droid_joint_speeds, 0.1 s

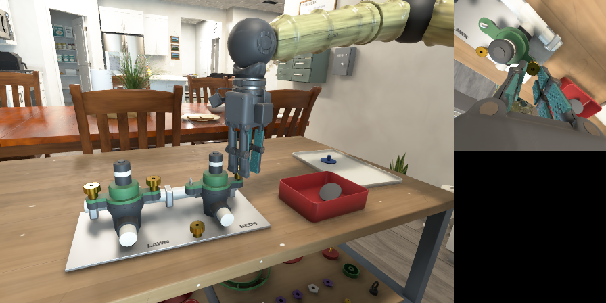R joints 106 19 77 109 101 78 76, 611 115 917, 0 0 -100, 21 -98 0, 23. Torso joints 567. Camera 221 424 1105, 79 -53 -31, -55 -83 4

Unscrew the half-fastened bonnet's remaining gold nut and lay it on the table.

[-0.07, 0.06, 0.06, -0.01, -0.06, 0.07, -1.95, 0.83, -0.001]
